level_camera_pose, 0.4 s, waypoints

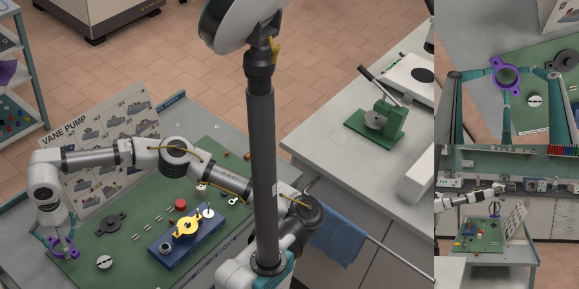R -402 1316 841, 0 100 0, 100 0 3, 61, tips 0 -37 199, 31 18 199, -32 19 199. Camera 1375, 3 72 70, 100 -5 0
R400829460500600500600500503061t500500500i500500500m500500500

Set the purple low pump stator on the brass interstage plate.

R429816466500600500589500545046t500514497i484489496m517489496
